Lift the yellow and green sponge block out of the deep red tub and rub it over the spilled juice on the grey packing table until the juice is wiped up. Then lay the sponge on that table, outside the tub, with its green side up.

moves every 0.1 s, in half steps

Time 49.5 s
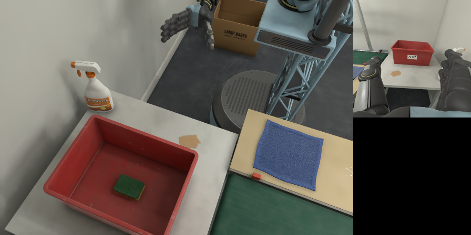C557 R517681455465507407406497535152t500408676i530590678m500590678r470590678e556562528

hold
Rr500503499
Rr500513494
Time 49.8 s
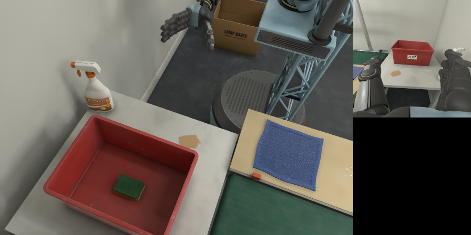C557 R517681455465507407406497535152t500408676i530590678m500590678r470592678e556562528

Rr500520490
Rr500528482
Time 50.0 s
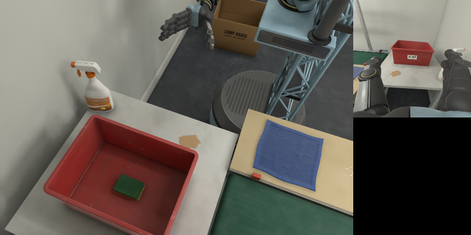C557 R517681455465507407406497535152t500408676i530590678m500590678r470605672e556562528

Rr500522485
Rr500515489
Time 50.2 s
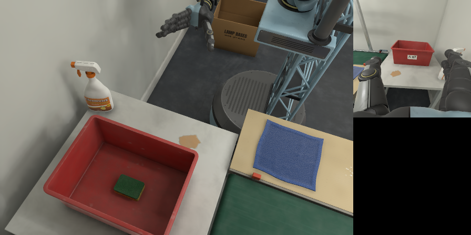C557 R517681455465507407406497535152t500407676i530590678m500590678r470619661e556562528

Rr500508494
hold
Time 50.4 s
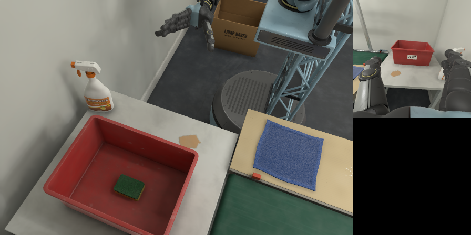C557 R517681455465507407406497535152t500407676i530590678m500590678r470624657e556562528

hold
R496498491507500503500t500501500i500499500m500499500
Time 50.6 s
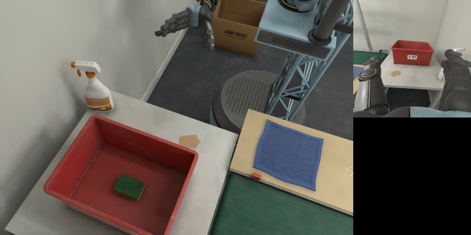C557 R517681455465507407406497535152t500407676i530590678m500590678r470624658e556562528

R490496475514500507500i500500499m500500499
R482494456524500510500i500499500m500499500
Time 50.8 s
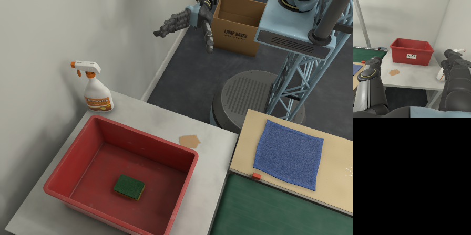C557 R515681452465512407407492535152t500408676i530589678m500589678r470624658e559560526

R476496444531502513500t500504502i500497501m500497501r500499501
R472494434535502515500t500502500i500498500m500498500r500501499
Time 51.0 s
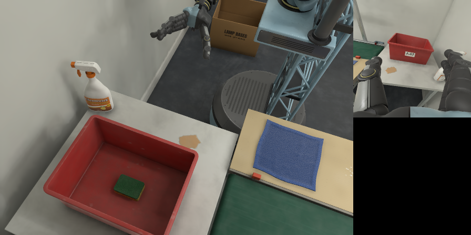C557 R512681446463520409407483534152t500409677i530588678m500588678r470623658e564556522

R470494428536502514500t500501501i500498501m500498501
R466492422538504513500t500503501i500497501m500497501r500499501
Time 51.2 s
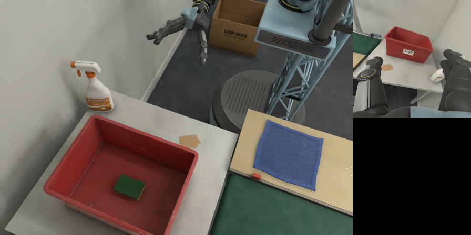C557 R509680438462529412408475531152t500410677i530587679m500587679r470623658e570552517

R464492415537506511500t500501499i500498500m500498500r500501499
R462494409538508510500t500503499i500497499m500497499
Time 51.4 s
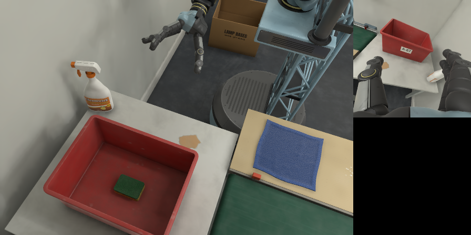C557 R505680429459538417410467529149t500412677i530585679m500585679r470623659e576549512

R459496404539510507500i500498499m500498499r500502498e548484443
R458496400537510504500t500503499i500497499m500497499e539492440
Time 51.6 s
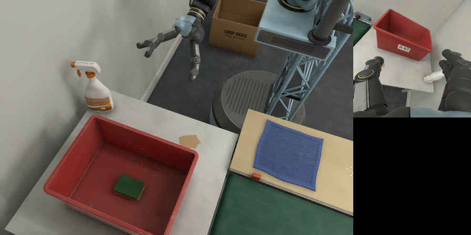C557 R501680420456548424412461527147t500413676i530583678m500583678r470622659e580548507

R458498396535512498500i500501500m500501500e525500437
R456502397533514495500t500503501i500498501m500498501r500501499e512510436
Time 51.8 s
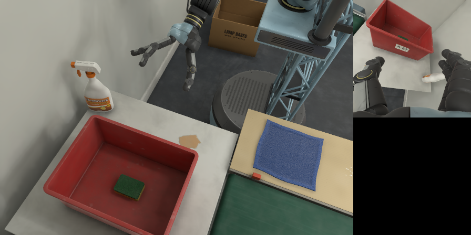C557 R496680409453557432412459526144t500415676i530583678m500583678r470622659e583548501

R456504397530514491500t500500499i500498500m500498500r500502498e500518432
R456508397527516486500t500503500i500496500m500496500
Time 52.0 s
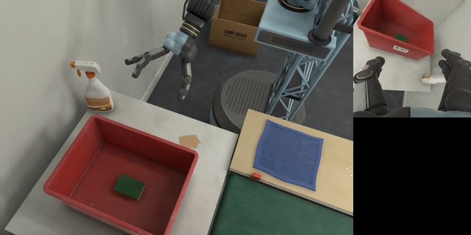C557 R492681399453565440412460526142t500416676i530581679m500581679r470621660e582550494

R455512398526516482500t500504499i500497499m500497499r500503497
R455518398523516477500t500504500i500496500m500496500
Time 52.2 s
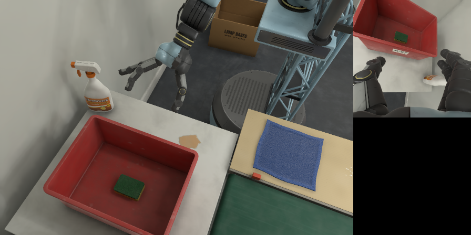C557 R487682388455573449411464527137t500418676i530579678m500579678r470621660e579553488

R454522401519516475500t500503500i500496500m500496500
R455526405516514470500t500503500i500495500m500495500
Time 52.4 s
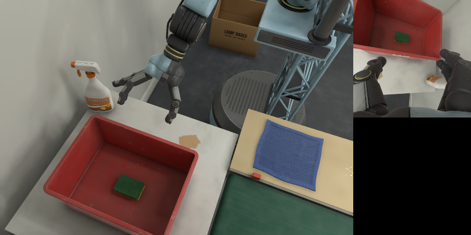C557 R483685378459580457409471530133t500420676i530577678m500577678r470621660e571560483

R458530410513512469500t500503500e419586449
R459536422509510467500t500503500i500496500m500496500e434590436
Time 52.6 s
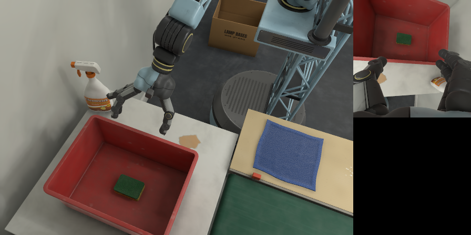C557 R478689369468587462408480533128t500422676i530574678m500574678r470621660e562569479

R465542424506508467500t500503500e448594427
R465548427501506470500t500503500i500496500m500496500e452598426
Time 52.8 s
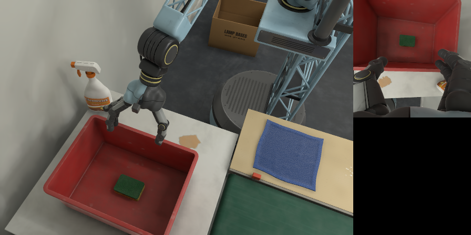C557 R475693361478591465407491535125t500424676i530572678m500572678r470621660e557579471

R465558427498502479500t500503500i500497500m500497500e453604435
R466570429496500491500t500504500e456604446
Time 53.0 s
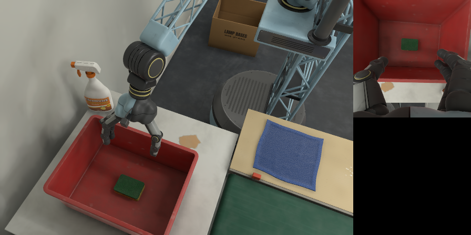C557 R472700354484592465407497536121t500425676i530570678m500570678r470621660e552589464

R470582435495500496500t500501500
R472588444t500504501i500496501m500496501r500501499
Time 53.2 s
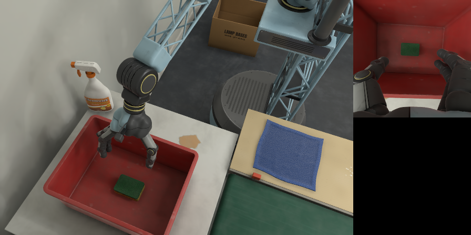C557 R469708347485592464407499536120t500427676i530570678m500570678r470621661e548600458

R477592453496502501500t500501500i500499500m500499500r500504496
R482586464i500499500m500499500r500504496
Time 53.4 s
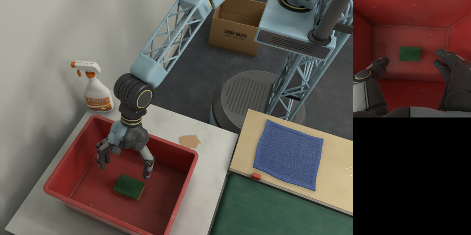C557 R467718342486592463407500536117t500428677i530568679m500568679r470620661e545611454

R487570477i500502499m500502499
R492546488
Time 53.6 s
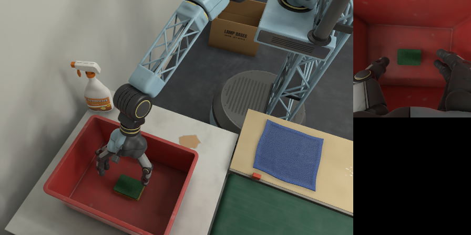C557 R466725340485592463407500536118t500428676i530569678m500569678r470620661e544618451

R499522496i500501500m500501500
R500504500
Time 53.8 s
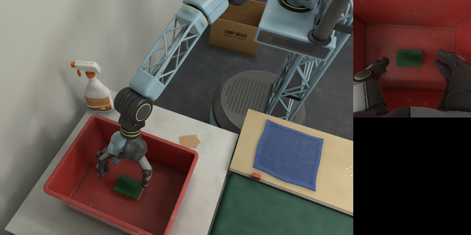C557 R466727340485591462407500536118t500428676i530570678m500570678r470620661e544620450

hold
R498498501499500498500
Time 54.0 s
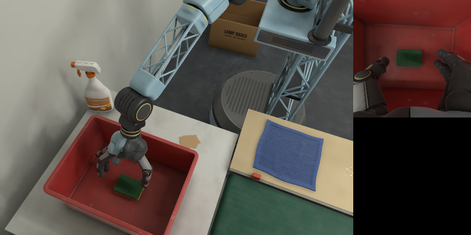C557 R466726340485591462407499536118t500428676i530570678m500570678r470620661e544620450

hold
hold
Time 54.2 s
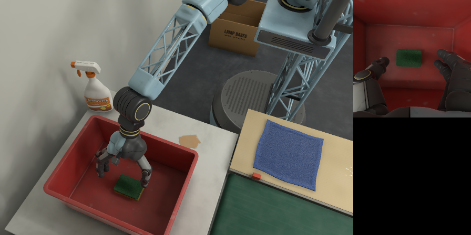C557 R465726340486591462407500536118t500428676i530570678m500570678r470620661e543620450

R507524495t500503500i500497500m500497500
R510550493i500498500m500498500r500504497
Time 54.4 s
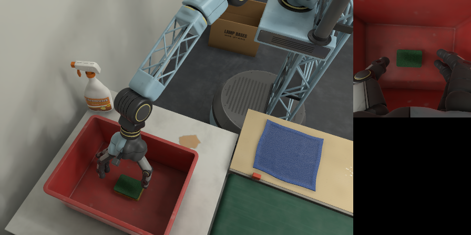C557 R466729340486591462407500536116t500429676i530569678m500569678r470620661e543621450

R512572492t500501500i500499500m500499500r500505496
R507570493t500504500i500497500m500497500
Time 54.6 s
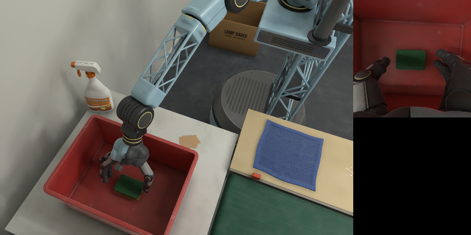C557 R467737339486591462407501536115t500430676i530568678m500568678r470623658e543625448

R507564495t500507500i500494500m500494500
R503550498t500510500i500490500m500490500
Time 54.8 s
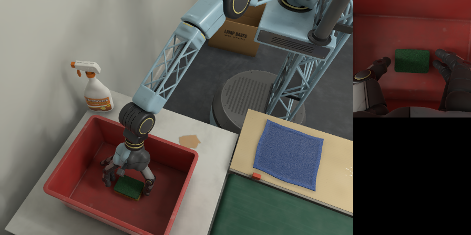C557 R468744338486591462407501536108t500433676i530565678m500565678r470623658e542630447

R501526502t500509500i500489500m500489500
Rt500507500i500488500m500488500
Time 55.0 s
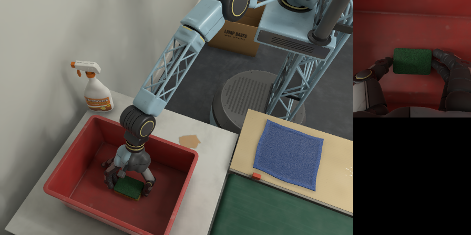C557 R468746338486591462407500536096t500439676i530558678m500558678r470623658e542632447

Rt500506500i500488500m500488500
R500500500t500506500i500495500m500490500
